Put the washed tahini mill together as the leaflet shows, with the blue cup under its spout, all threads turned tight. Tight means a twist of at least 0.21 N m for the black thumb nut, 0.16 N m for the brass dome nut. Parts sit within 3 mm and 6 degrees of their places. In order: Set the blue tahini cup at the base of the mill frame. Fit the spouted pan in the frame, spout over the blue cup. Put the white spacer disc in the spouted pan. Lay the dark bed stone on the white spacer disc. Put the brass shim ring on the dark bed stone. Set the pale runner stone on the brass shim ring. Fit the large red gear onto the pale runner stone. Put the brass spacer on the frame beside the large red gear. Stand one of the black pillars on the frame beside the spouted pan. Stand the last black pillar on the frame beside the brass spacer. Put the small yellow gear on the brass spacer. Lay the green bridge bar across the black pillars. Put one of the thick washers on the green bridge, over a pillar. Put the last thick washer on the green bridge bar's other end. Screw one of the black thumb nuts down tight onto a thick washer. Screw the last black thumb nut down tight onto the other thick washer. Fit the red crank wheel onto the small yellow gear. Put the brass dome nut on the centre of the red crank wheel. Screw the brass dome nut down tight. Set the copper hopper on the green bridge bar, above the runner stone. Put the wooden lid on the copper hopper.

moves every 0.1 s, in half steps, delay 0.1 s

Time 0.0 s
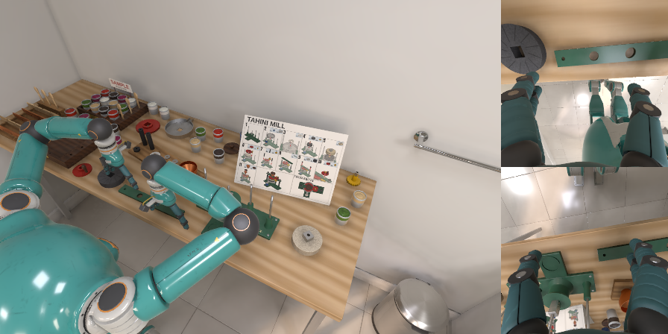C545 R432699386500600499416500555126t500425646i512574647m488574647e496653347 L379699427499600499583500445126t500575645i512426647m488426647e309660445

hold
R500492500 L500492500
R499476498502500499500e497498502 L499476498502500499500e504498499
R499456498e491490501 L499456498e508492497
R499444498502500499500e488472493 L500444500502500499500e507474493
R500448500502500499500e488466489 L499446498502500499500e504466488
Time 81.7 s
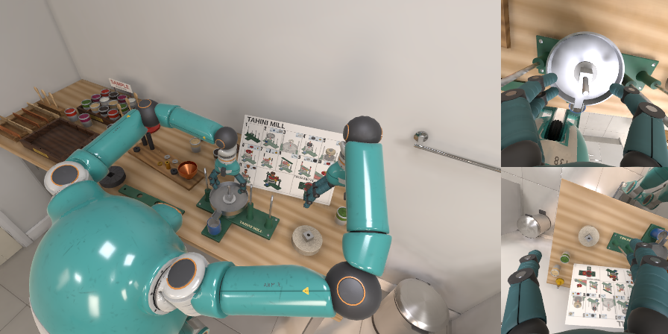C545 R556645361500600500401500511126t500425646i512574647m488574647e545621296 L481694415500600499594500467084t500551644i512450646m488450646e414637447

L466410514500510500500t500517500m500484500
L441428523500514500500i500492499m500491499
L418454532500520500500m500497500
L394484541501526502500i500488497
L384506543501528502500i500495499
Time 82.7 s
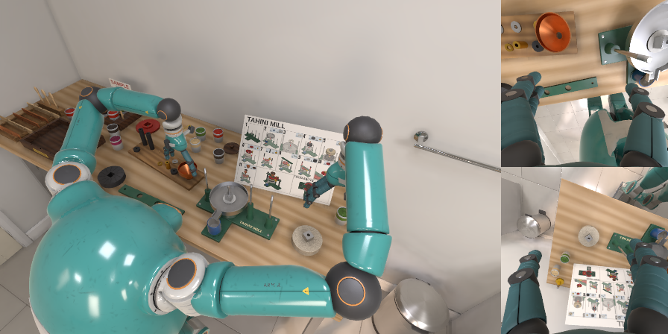C545 R556645361500600500401500511126t500425646i512574647m488574647e545621296 L434683432501600500573499432126t500572646i512429647m488430647e367632456

L385544537499528503500
L385542537501528502500
L384542536501528502500
L382544532501528502500
L383544531501528502500
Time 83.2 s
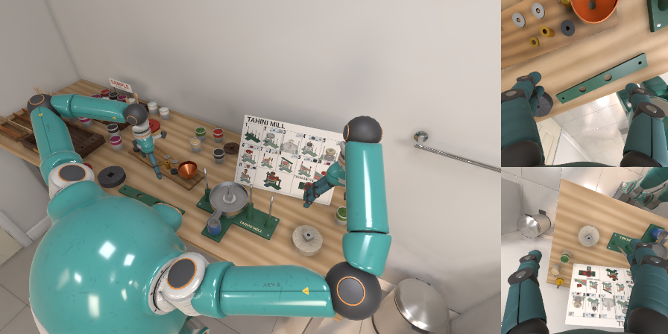C545 R556645361500600500401500511126t500425646i512574647m488574647e545621296 L403695442500600500553500415126t500572646i512429647m488430647e331632443

L383542531501528502500
L382540532500528500500
L382540530500528500500
L383540527501528502500e467468423
L390538524501526502500e475480439
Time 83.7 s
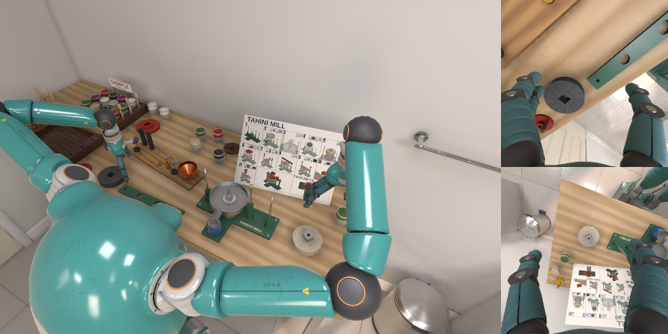C545 R556645361500600500401500511126t500425646i512574647m488574647e545621296 L370706450500600500529500404126t500572646i512429647m488430647e311621417

L405534521501524502500
L429526517501518502500
L456516510501512502500
L479506505
hold
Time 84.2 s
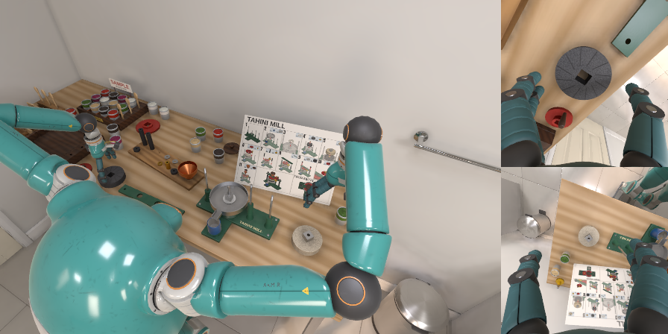C545 R556645361500600500401500511126t500425646i512574647m488574647e545621296 L351713454500600500513500401126t500572646i512429647m488430647e307617406

hold
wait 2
L503508501
L503520501
L500532500499500498500
L498540501
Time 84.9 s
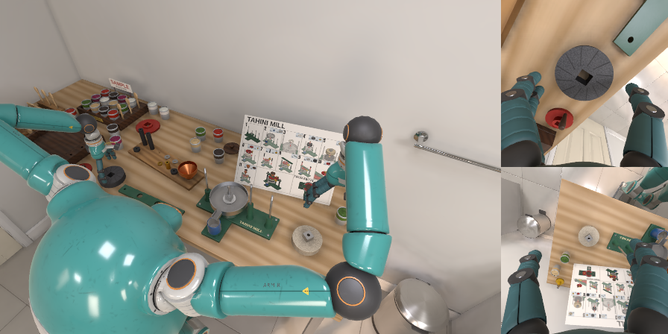C545 R556645361500600500401500511126t500425646i512574647m488574647e545621296 L351715454500600500513500401126t500572646i512429647m488430647e307617408

L500538500
L500532500
L500520500
L500510500
L500504500
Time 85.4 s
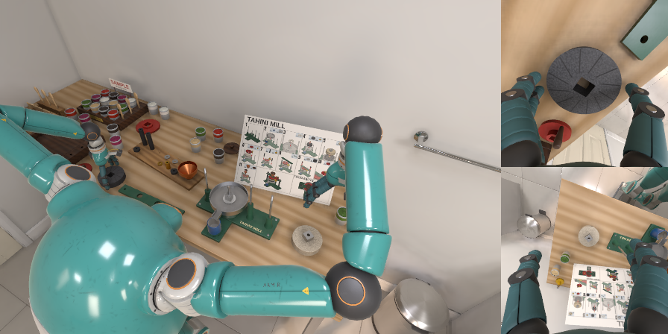C545 R556645361500600500401500511126t500425646i512574647m488574647e545621296 L351724454500600500513500401126t500572646i512429647m488430647e309620412

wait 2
Lt500496500i500504500m500504500
Lt500495500i500505500
Lt500495500i500505500m500504500
Lt500497500i500504500m500504500
Lt500497500i500505500m500504500
Lm500504500
Lt500497500i500504500m500504500
Lt500497500i500504500m500504500
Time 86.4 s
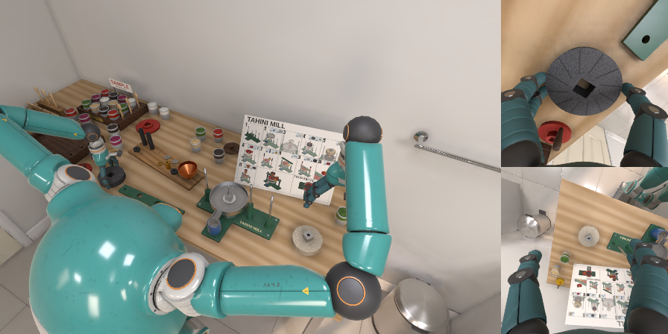C545 R556645361500600500401500511126t500425646i512574647m488574647e545621296 L351725454500600500513500401109t500564646i512438647m488438647e309620413

Lt500497500i500504500m500499500
Li500499500
Lt500492501i500507501m500507501
Lt500481502i500516502m500517502
Lt500472501i500525501m500524501
hold
Lt500471500i500525501m500523501
hold
Li500524501
hold
L500496500
L500492500
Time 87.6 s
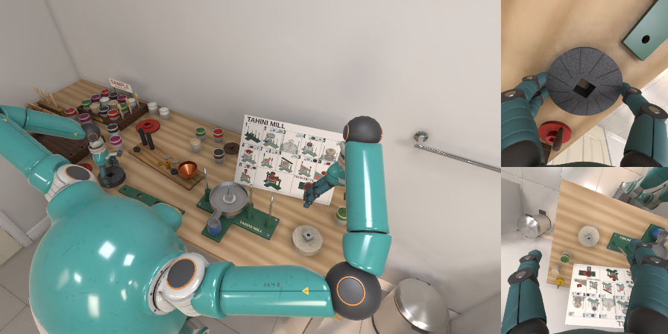C545 R556645361500600500401500511126t500425646i512574647m488574647e545621296 L351725454501600500513500401102t500560646i512441647m488441647e309620413

L504482499
L509470499
L525462495
L547454487
L574448484
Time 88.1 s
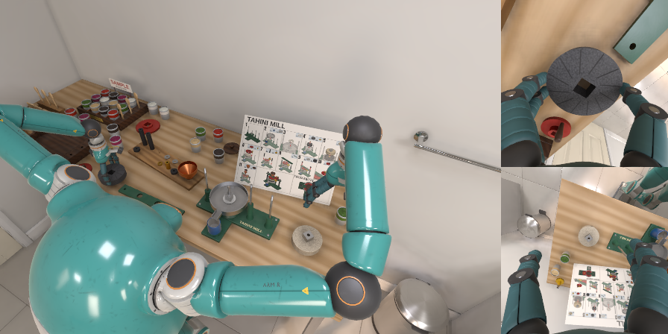C545 R556645361500600500401500511126t500425646i512574647m488574647e545621296 L355719453500600500513500401102t500560646i512441647m488441647e308619411

L592446478
L601446477498502501500
L602446476
L604446475
L603446473
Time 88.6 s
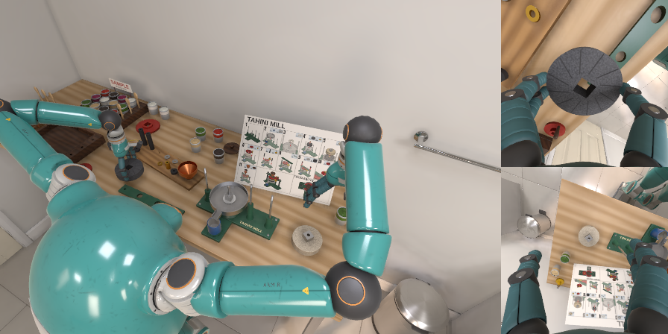C545 R556645361500600499401500511126t500425646i512574647m488574647e545621296 L380704447499600500512500401102t500560646i512441647m488441647e312623421

L605446472499502498500
L605446472e574528580
L603446471e589516577
L603446471
L602446469499502498500
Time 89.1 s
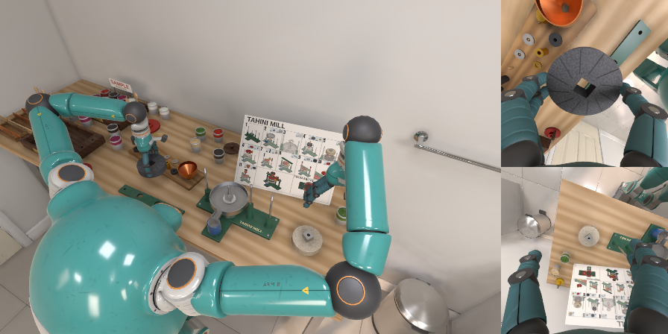C545 R556645362500600499401500511126t500425646i512574647m488574647e545621296 L408690440499600500511500401102t500560646i512441647m488441647e331631443

L602444469
L600446468
L601446467500502500500e621482524
L601452467e617478512
L604458465499502498500e618480502
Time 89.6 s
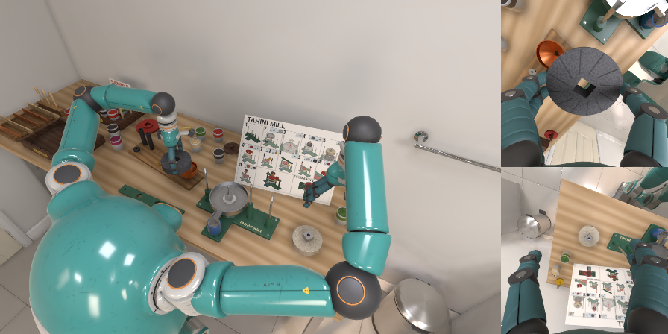C545 R556645362500600499401500511126t500425646i512574647m488574647e545621296 L436676432500600499510499400102t500560646i512441647m488441647e363631455

L606470464e615486494
L606482464e614490485
L608494463500502500500e610494476
L607504461e605498469
L597518465e592506468
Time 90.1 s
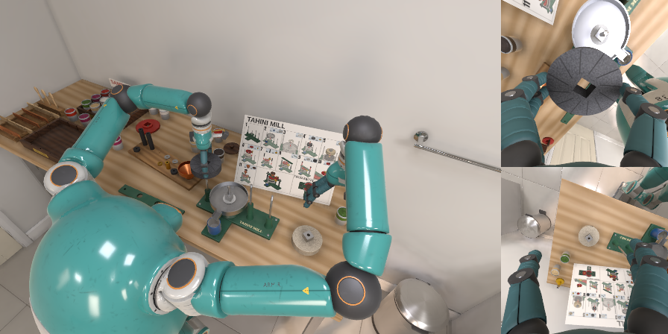C545 R556645361501600500401501511126t500425646i512574647m488574647e545621296 L465672422499600499508499400102t500560646i512441647m488441647e395627453

L582532471499502498500e576516473
L559538479e551520479
L535544488e529522490
L515534494e512516499
L504524499
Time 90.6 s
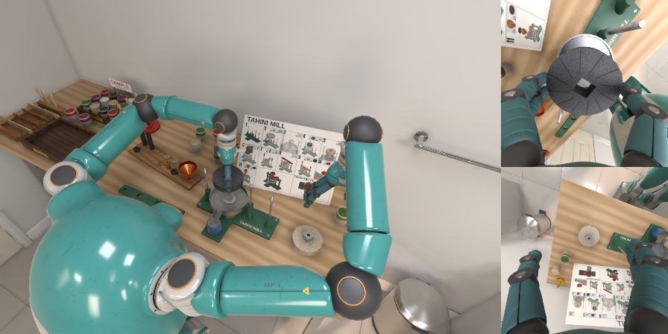C545 R557645361500600500401500511126t500425646i512574647m488574647e544621296 L482682415500600499507499400102t500560646i512441647m488441647e414631446

L498508501
hold
hold
hold
hold
L501498497
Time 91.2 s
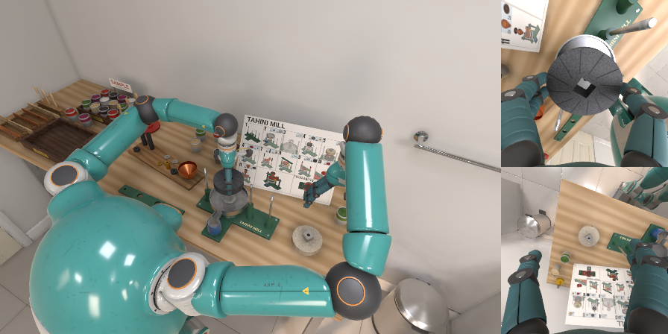C545 R556645361500600500401500511126t500425646i512574647m488574647e545621296 L482684416500600498507498400102t500560646i512441647m488441647e414633446

L499502496503500501500
L498512494
L499520496503500501500
L499528498
L499530498
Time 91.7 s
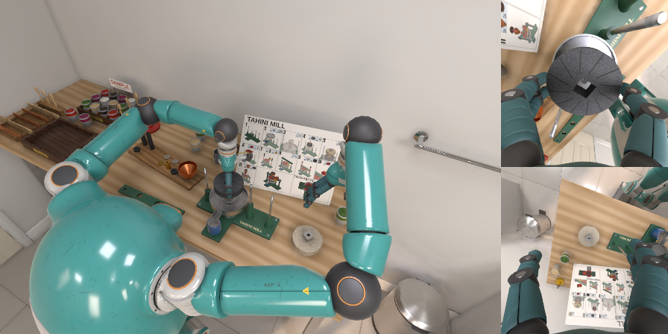C545 R557645361500600500401500511126t500425646i512574647m488574647e545621296 L482688415500600500507500400102t500560646i512441647m488441647e415634446

L500530500
L500528500
L497522499
L497514499
L500504500
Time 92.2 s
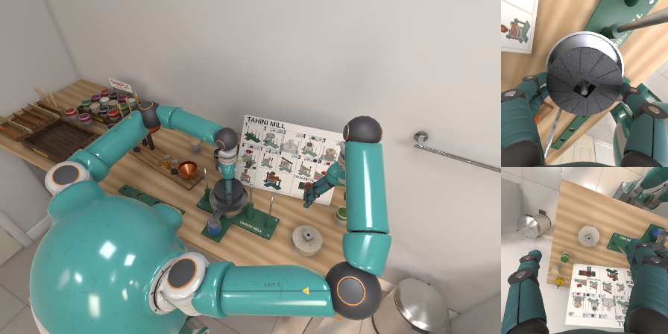C545 R557645361500600500401500511126t500425646i512574647m488574647e545621296 L482697415500600500507500400102t500560646i512441647m488441647e415639447

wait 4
L500496500
hold
L502498499500498500500
hold
L500500500
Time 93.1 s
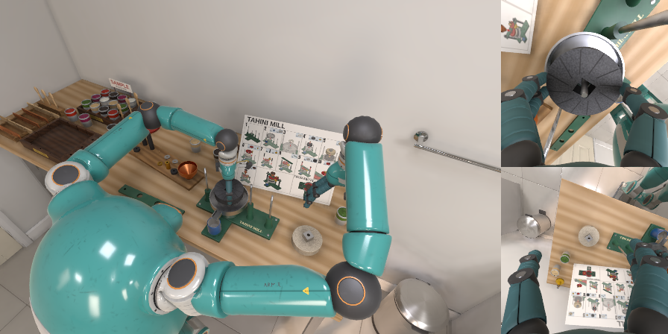C545 R556645361500600500401500511126t500425646i512574647m488574647e545621296 L482698415500600500508500400102t500560646i512441647m488441647e415640447

L500502500
L500504500
L500504500
L500506500
L500510500
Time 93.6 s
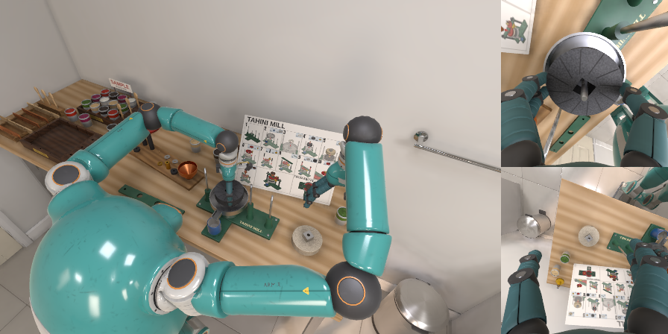C545 R557645361500600500401500511126t500425646i512574647m488574647e545621296 L482699415500600500508500400102t500560646i512441647m488441647e415640447

L500514500
L499518498
L499516498
L500510500
L500504500
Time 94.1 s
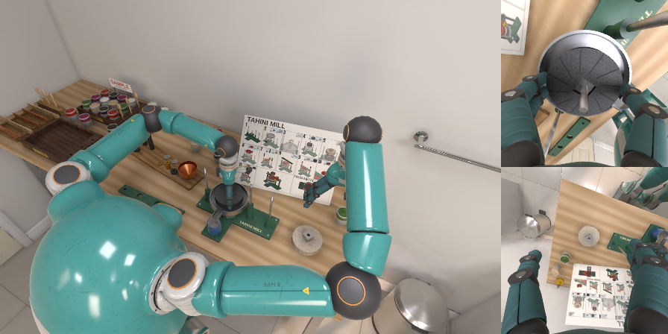C545 R557645362500600500401500511126t500425646i512574647m488574647e545621296 L482704415500600500508500400102t500560646i512441647m488441647e415643448

L500500500
L500498500
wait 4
L500500500t500486501i500512501m500511501
Lt500499500i500500501m500500501
Lt500501500i500498500m500498500
Lt500502500i500497500m500497500
Lt500502500
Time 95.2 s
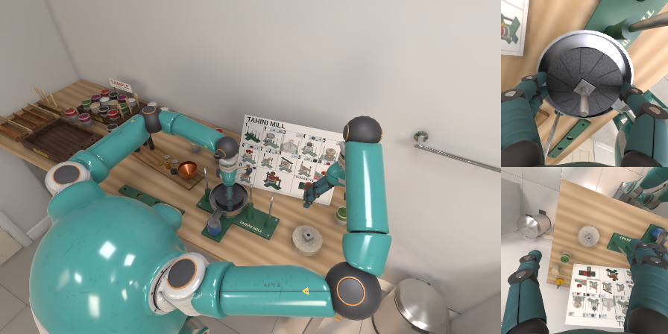C545 R556645361500600500401500511126t500425646i512574647m488574647e545621296 L482705415500600500508500400108t500563646i512439647m488438647e415644448

hold
L499494498m500501500
L499484498
L500476500
L500474500
L500480500
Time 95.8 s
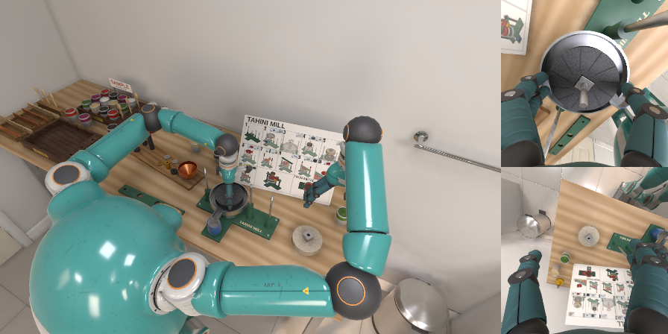C545 R556645361500600500401500511126t500425646i512574647m488574647e545621296 L482701415500600500508500400109t500564646i512438647m488439647e415642447

L500490500m500499500
Li500499500
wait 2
L495488503t500491500i500508500m500507500
L488474508t500488500i500511500m500510500
L477458516500498500500t500489500i500511500m500510500
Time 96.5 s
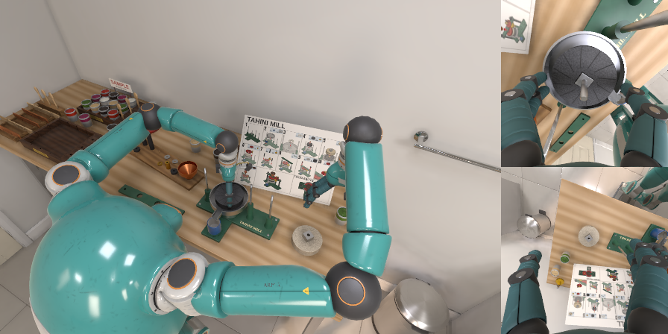C545 R557645361500600500401500511126t500425646i512574647m488574647e545621296 L482699415500600500508500400107t500563646i512439647m488439647e415640447

L467446523500494500500t500493500i500511500m500510500
L455440533500492500500t500496500i500511498m500510499
L445440540500492500500t500496500i500511494m500510496
L433444548500492500500t500494500i500512489m500511491
L428452551500492500500t500492497i500512486m500513485e418472518
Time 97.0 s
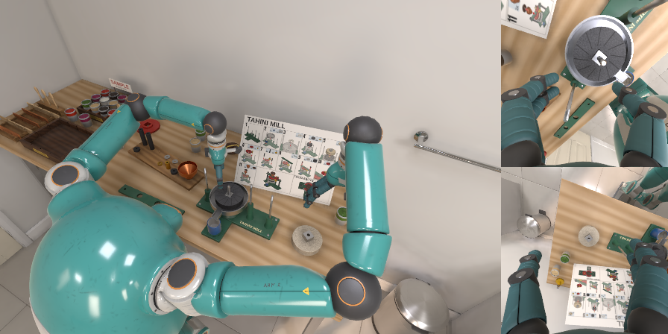C545 R557645361500600500401500511126t500425646i512574647m488574647e545621296 L472684422500600500513500401077t500550646i512457645m488455646e403633452

L422468556500490500500t500491493i500511489m500511487
L420482557500490500500t500492491i500510494m500510492
L420506560499490503500t500490488i500508498m500509497
L423522557499490503500t500490489m500504499
L425540556500490500500t500491493m500504500
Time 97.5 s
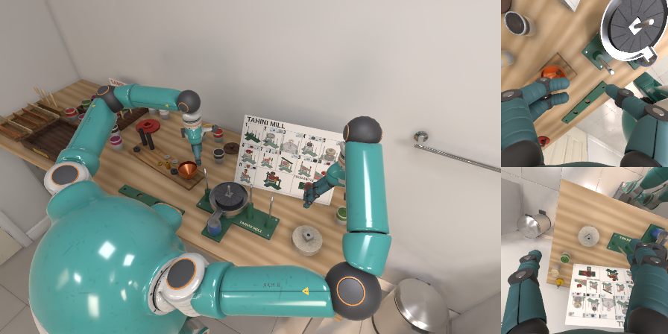C545 R556645361500600500401500511126t500425646i512574647m488574647e545621296 L451678437500600500522500402047t500537637i512474631m488472631e379630456

L426552555500490500500t500493497m500502500
L426558555501490502500t500494500
L428558554501490502500t500505503i500502499m500502499e422514488
L427560552500490500500t500497500i500500499m500501500e423510483
L427560552500490500500
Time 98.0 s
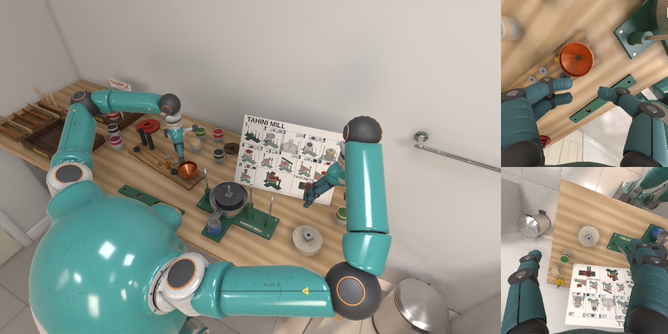C545 R556645361500600500401500511126t500425646i512574647m488574647e545621296 L430691452500600500531500405034t500527630i512477631m488476631e356636455

L427560552500490500500t500495498i500499500
L426562555500490500500
L430558553500490500500
L435554547501492502500
L442550542503492501500
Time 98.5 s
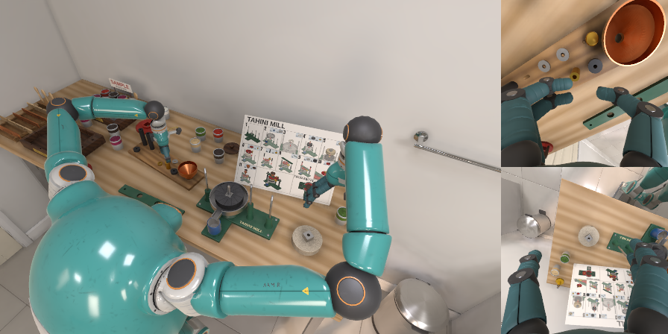C545 R556645361500600500401500511126t500425646i512574647m488574647e545621296 L410708466500600499540499408031t500525630i512477630m488477631e338639449

L452544535502494499500
L466532525500496500500
L480520516
L491510508500498500500
L497502502
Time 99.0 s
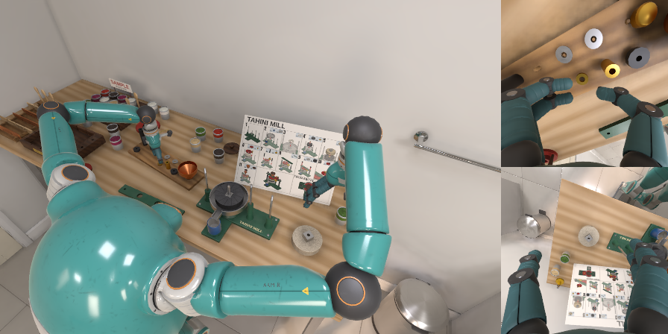C545 R556645361500600500401500511126t500425646i512574647m488574647e545621296 L399718475500600500544500410031t500525629i512477630m488477631e332641446

hold
hold
hold
L502508499
L502516499
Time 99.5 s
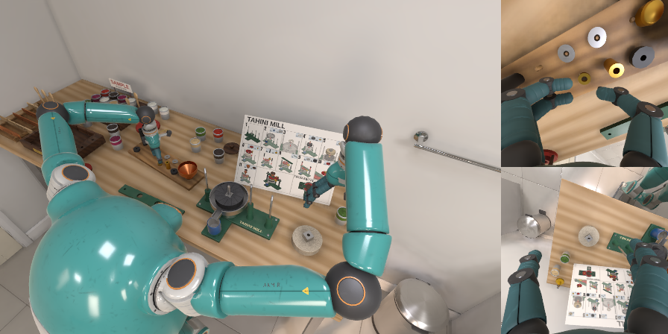C545 R556645361500600500401500511126t500425646i512574647m488574647e545621296 L399719475500600500545500411031t500525629i512477630m488477631e332641446

L501528497
L501536497
L499534498
L500526500
L500516500
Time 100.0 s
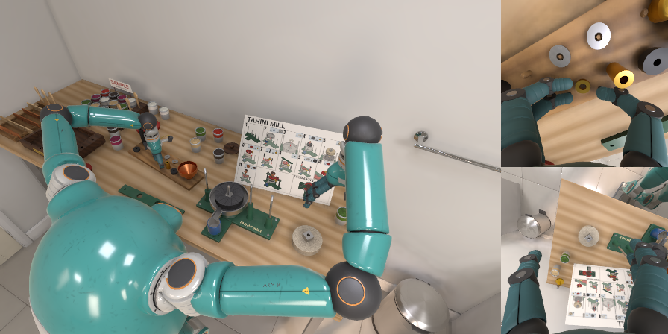C545 R556645361500600500401500511126t500425646i512574647m488574647e545621296 L399726475500600500545500411031t500525629i512477630m488477631e333644447

L500508500
hold
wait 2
Lt500496500i500504500m500505500
hold
Li500504500m500505500
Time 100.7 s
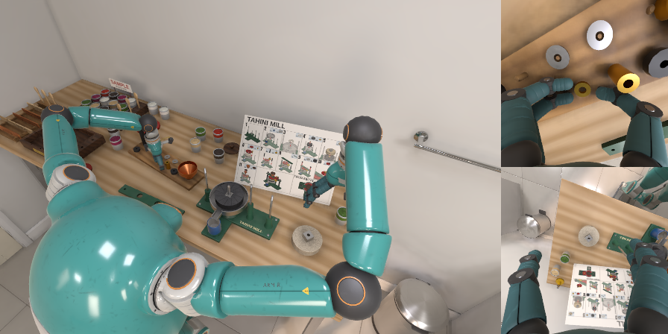C545 R556645361500600500401500511126t500425646i512574647m488574647e545621296 L399728475500600500545500411028t500523630i512478630m488479631e333645447

Lt500497500i500504501m500505500
Lt500497500i500504501m500505500
Lt500497500i500505500m500505500
Lt500497500i500505500m500505500
Lt500496500i500505500m500505500
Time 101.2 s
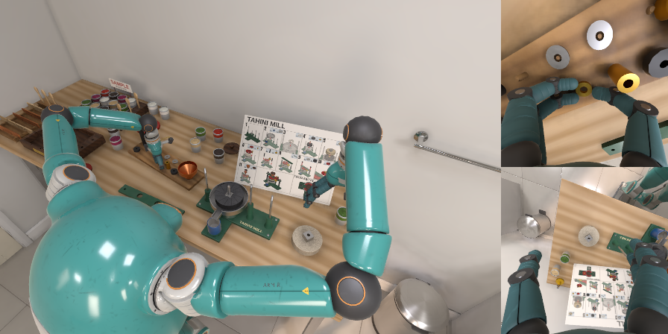C545 R556645361500600500401500511126t500425646i512574647m488574647e545621296 L399728475500600500545500411016t500518630i512484631m488486631e333645447

Lt500501500i500505500m500501500
L500502500t500500499i500501499m500501499
Lt500497498i500502498m500502498
Lt500497498
Lt500497499m500502499
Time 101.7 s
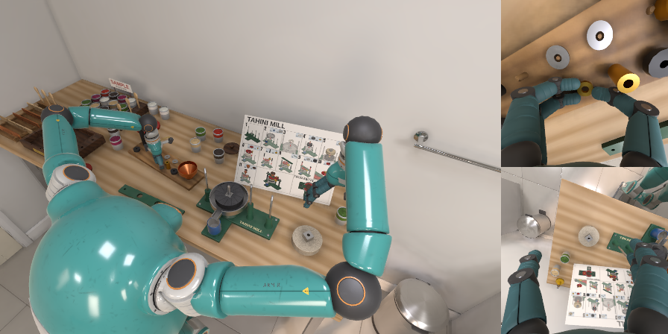C545 R556645361500600500401500511126t500425646i512574647m488574647e545621296 L399728475500600500545500411014t500518629i512486631m488488631e333645447

hold
Li500503499
Lm500503499
hold
L500498500t500497499
L500494500e503490501
L503488501
L502478499
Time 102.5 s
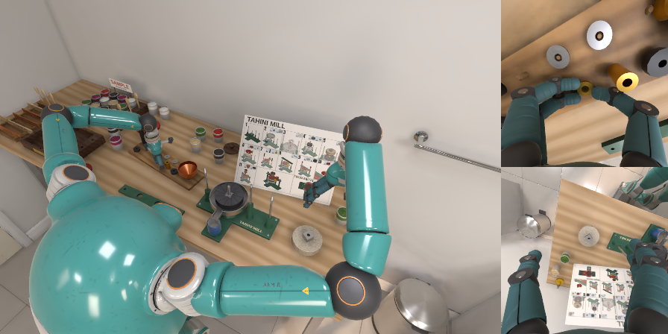C545 R556645361500600499401500511126t500425646i512574647m488574647e545621296 L399727475500600500545500411014t500518630i512486631m488488631e334644447

L507466493
L519452485500502500500
L536442475
L553434461501502502500
L570434450500504500500
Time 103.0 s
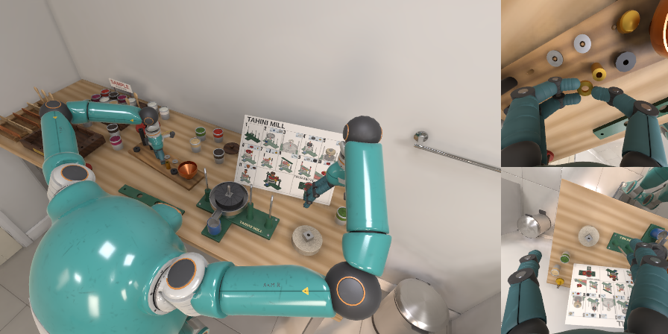C545 R556645361500600500401500511126t500425646i512574647m488574647e545621296 L404715471500600500544500410014t500518630i512486631m488488631e334641447

L578436444498504501500
L580440440498504501500
L582442439500504500500e570486525
L583442441500504500500
L583442441498504501500
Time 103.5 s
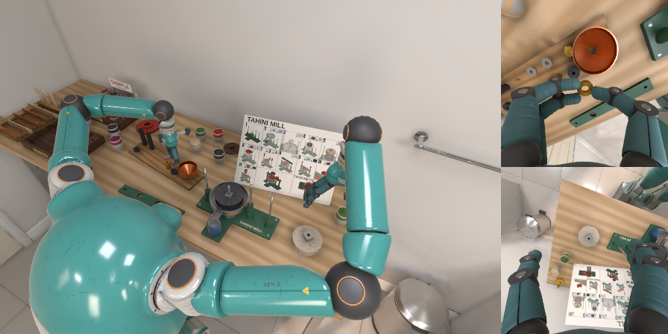C545 R556645361500600499401500511126t500425646i512574647m488574647e545621296 L426698455500600501541501409014t500518630i512486631m488488631e349638454

L582442439497504499500
L580442440497504499500
L583444441500506500500
L586448439500506500500e602472493
L587462436e600474487
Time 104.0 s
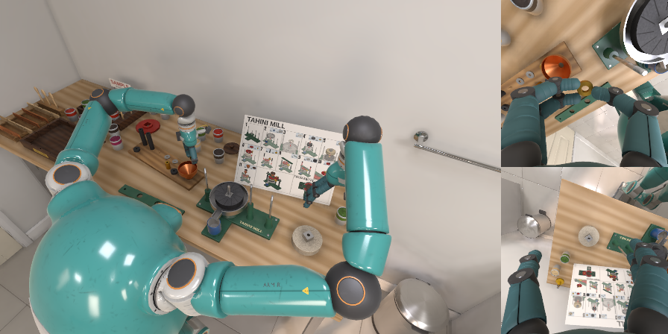C545 R556645361500600499401500511126t500425646i512574647m488574647e545621296 L448683439499600500536501407014t500518630i512486631m488488631e374634457

L589478435498504501500e603482481
L587504436498506501500
L586524439
L578544444499504498500
L565552453
